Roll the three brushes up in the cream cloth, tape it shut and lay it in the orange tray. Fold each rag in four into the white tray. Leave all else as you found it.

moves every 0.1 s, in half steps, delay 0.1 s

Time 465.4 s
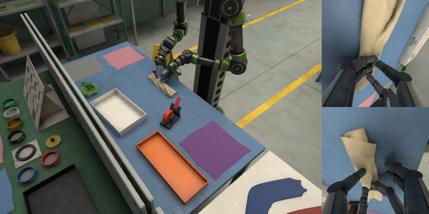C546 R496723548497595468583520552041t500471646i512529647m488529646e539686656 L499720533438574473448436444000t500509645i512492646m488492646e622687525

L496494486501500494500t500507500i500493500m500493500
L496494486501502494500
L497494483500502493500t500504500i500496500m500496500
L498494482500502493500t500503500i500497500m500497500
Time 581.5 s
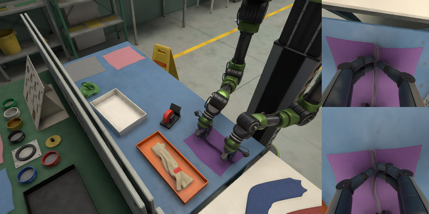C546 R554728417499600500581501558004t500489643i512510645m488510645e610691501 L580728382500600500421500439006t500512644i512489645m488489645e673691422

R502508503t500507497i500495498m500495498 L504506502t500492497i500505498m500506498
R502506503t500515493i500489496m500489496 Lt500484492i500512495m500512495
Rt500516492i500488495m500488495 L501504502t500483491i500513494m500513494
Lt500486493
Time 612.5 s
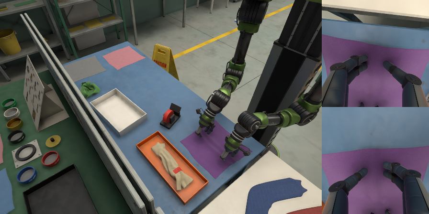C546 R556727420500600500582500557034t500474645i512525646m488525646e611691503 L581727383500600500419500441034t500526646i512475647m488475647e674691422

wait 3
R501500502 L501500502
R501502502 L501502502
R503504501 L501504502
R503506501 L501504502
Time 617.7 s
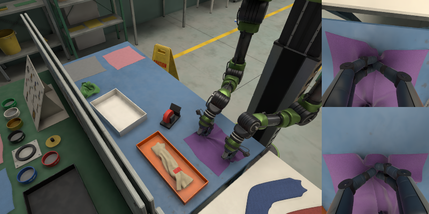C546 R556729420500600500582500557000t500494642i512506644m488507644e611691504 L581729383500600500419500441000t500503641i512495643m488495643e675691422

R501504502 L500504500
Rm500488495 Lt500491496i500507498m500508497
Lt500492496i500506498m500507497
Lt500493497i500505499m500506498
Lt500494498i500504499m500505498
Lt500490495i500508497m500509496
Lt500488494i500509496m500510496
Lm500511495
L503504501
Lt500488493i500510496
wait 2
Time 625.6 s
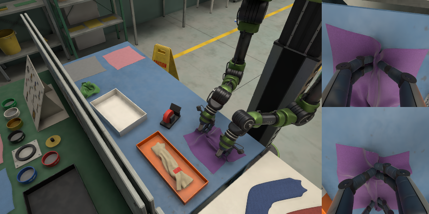C546 R556721420500600500582500557000t500494643i512506644m488506644e610691502 L576728386500600500419500441009t500514644i512488644m488488644e671691421

Lt500510502i500490502m500490502
L503504501t500510502i500490502m500490502
Lt500509502i500490502m500491502
Lt500507501i500492501m500492501
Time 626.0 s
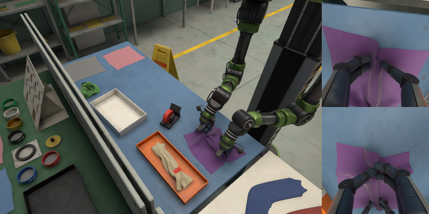C546 R556721420500600500582500557000t500494643i512506644m488506644e610691502 L576728386500600500419500441023t500521645i512481646m488481646e671691421

L503504501t500506501i500492502m500493502
Lt500503500i500497501m500497501
Lt500495499i500503500m500503500
Lt500485496i500510498m500510498
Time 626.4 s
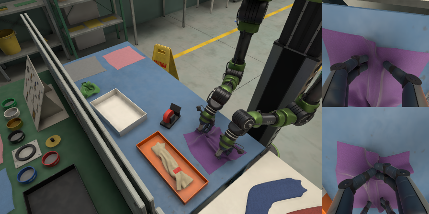C546 R556721420500600500582500557000t500494643i512506644m488506644e610691502 L576728386500600500419500441032t500526646i512476646m488477646e671691421

Lt500478492i500516495m500515495
L503502501t500481492i500515495m500515495
Lt500488495i500511497m500511497
L501500502t500499501i500503500m500503500
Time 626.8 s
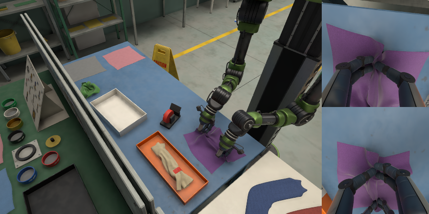C546 R556721420500600500582500557000t500494643i512506644m488506644e610691502 L576729386500600500419500441001t500507639i512489643m488489643e671691421

L501502502t500503503i500500501m500499502
L501504502t500504503i500499501m500497502
Lt500504503i500498502m500497502
Lt500505503i500497502m500496502
L501506502
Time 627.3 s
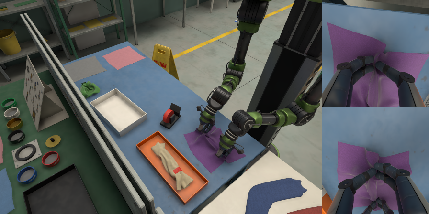C546 R556721420500600500582500557000t500494643i512506644m488506644e610691502 L576729386500600500419500441002t500509642i512490644m488490644e671691421

L503506501i500497502
L503504501t500504502i500497502m500497502
Lt500506502i500495502m500495502
Lt500508502i500494502m500494502
Lt500507502i500494502
Lt500507502i500494502m500494502
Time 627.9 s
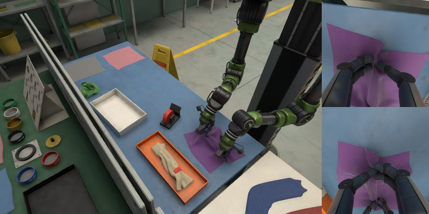C546 R556721420500600500582500557000t500494643i512506644m488506644e610691502 L576728386500600500419500441009t500513644i512487645m488487645e671691421

L504504502t500504502i500497502m500497502
Lt500499500i500501500m500501500
Lt500492497i500506498m500506498
L503504501t500487495i500509497m500509497
Lt500490496
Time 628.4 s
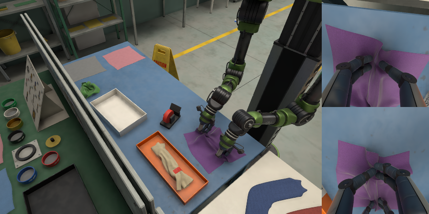C546 R556721420500600500582500557000t500494643i512506644m488506644e610691502 L576728386500600500419500441014t500516645i512486646m488485646e671691421

Lt500488494i500510496m500510496
L501502502t500491496i500509497m500508497
Lt500493498i500506498m500505499
L501502502t500495499i500505499m500503500
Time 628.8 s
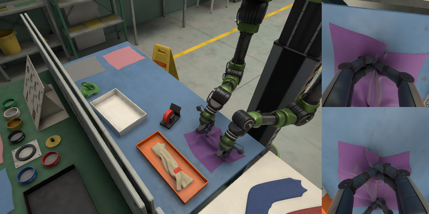C546 R556721420500600500582500557000t500494643i512506644m488506644e610691502 L576729386500600500419500441000t500508641i512491644m488492644e671691421

L501504502t500496499i500504499
Lt500497500i500504500m500502500
L501504502t500492497i500508498m500506498
Li500508497
Lt500486493i500512495m500511495
L501504502i500513495
Lt500485493
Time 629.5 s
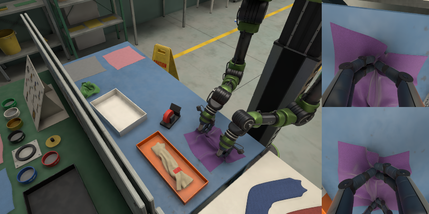C546 R556721420500600500582500557000t500494643i512506644m488506644e610691502 L576728386500600500419500441000t500508643i512491645m488493645e671691421

Lm500511495
L503502501
hold
Lm500512495
Lt500485492
hold
Li500514494
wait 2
R501498502 L501500502
R501496502 L503494501
R503492501 L504484502
R503488501 L507472503
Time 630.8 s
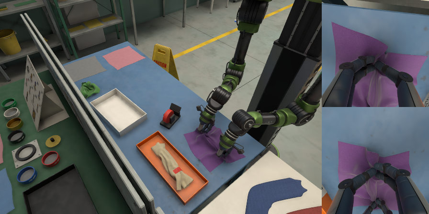C546 R556721420500600500582500557000t500494643i512506644m488506644e610691502 L576728386500600500419500441000t500508643i512492645m488493645e671691421

R503482501 L507462503
R501478502 L508456505
R501474502 L508452505
R501470502 L509452504
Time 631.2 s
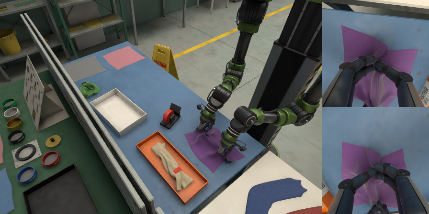C546 R556718420500600500582500557000t500494643i512506644m488506644e610691501 L577722387500600500419500441000t500508643i512492645m488493645e670691421

R501466502 L509452504
R503464501 L509452504
R503460501 L508450505
R503458501 L508450505
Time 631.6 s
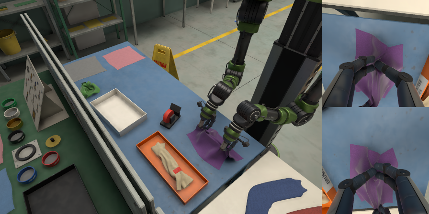C546 R556712420500600500582500557000t500494643i512506644m488506644e609690500 L578714387500600500419500441000t500508643i512492645m488493645e669690421

R501456502 L505450504
R501454502 L507452503
R502452503 L507452503
R502452503 L508452505
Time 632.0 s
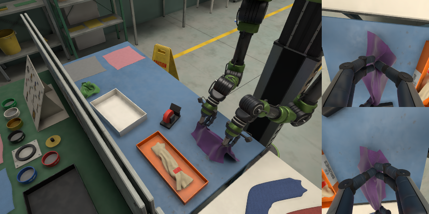C546 R556706420500600500582500557000t500494643i512506644m488506644e607690497 L579706388500600500419500441000t500508643i512492645m488493645e667690420

R502452503 L506452506
R501452502 L506452506
R501454502 L505456504
R501460502 L504460502
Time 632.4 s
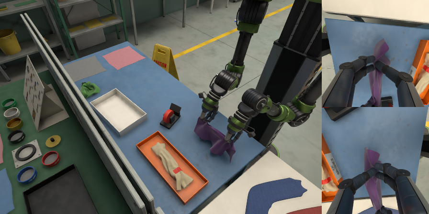C546 R557698420500600500582500557000t500494643i512506644m488506644e606689494 L580698388500600500419500441000t500508643i512492645m488493645e664689419

R501470502 L504470502
R501480502 L504480502
R503488501 L504488502
hold
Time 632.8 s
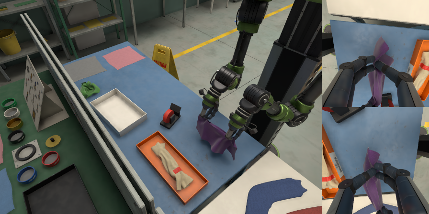C546 R556692420500600500582500557000t500494643i512506644m488506644e604688491 L580693389500600500419500441000t500508643i512492645m488493645e661689419

hold
hold
R501500502
hold
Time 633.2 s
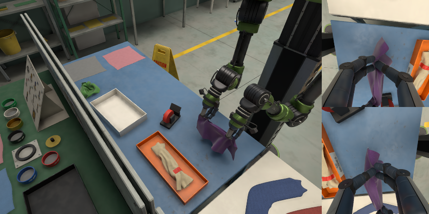C546 R557692420500600500582500557000t500494643i512506644m488506644e604688490 L580692389500600500419500441000t500508643i512492645m488493645e661689419

hold
R499500503 L500500500
hold
R501500502
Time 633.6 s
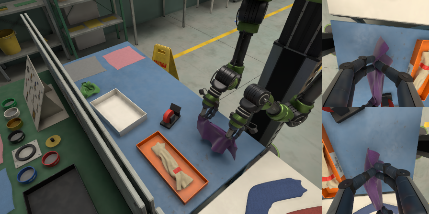C546 R556692420500600500582500557000t500494643i512506644m488506644e604688491 L580692389500600500419500441000t500508643i512492645m488493645e661689419

hold
hold
hold
hold
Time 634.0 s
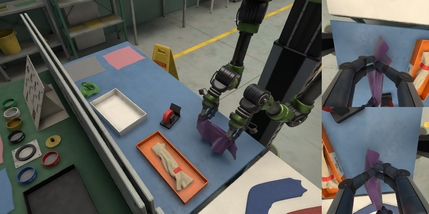C546 R556692420500600500582500557000t500494643i512506644m488506644e604688491 L580693389500600500419500441000t500508643i512492645m488493645e661689418

hold
hold
hold
hold
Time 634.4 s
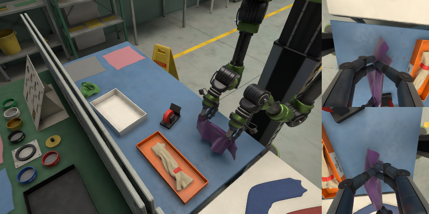C546 R557692420500600500582500557000t500494643i512506644m488506644e604688491 L580693389500600500419500441000t500508643i512492645m488493645e661689418

hold
R501494502 L503494501
R501482502e500484500 L503482501e500484500
R501466502e500466500 L503464501e500466500
R501448502e499450498 L501448502e500450500
R501434502e496444493 L501436502e494444499
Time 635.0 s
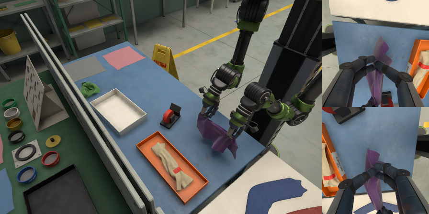C546 R556688420500600500582500557000t500494643i512506644m488506644e604686490 L580689388500600500419500441000t500508643i512492645m488493645e660686418

R501434502e496444493 L501434502e493444497
R501440502e497446495 L501440502e497446499
R501446502e499448498 L503446501e500448500
R503448501e500448500 L503448501e500448500
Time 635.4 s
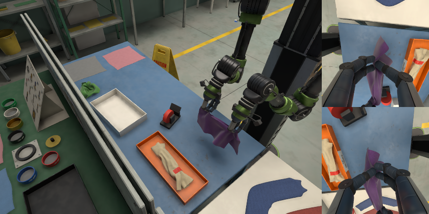C546 R556678420500600500582500557000t500494643i512506644m488506644e603676490 L580678388500600500419500441000t500508643i512492645m488493645e660677418

R503446501e500448500 L503446501e500448500
R503450501e500448500 L502450503e503448501
R501460502e503450505 L501460502e508450502
R501476502e504466507 L501476502e508466502
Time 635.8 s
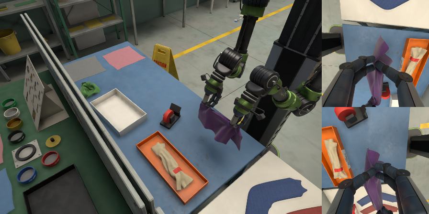C546 R556669420500600500582500557000t500494643i512506644m488506644e603667490 L580669389500600500419500441000t500508643i512492645m488493645e660668418

hold
hold
hold
hold
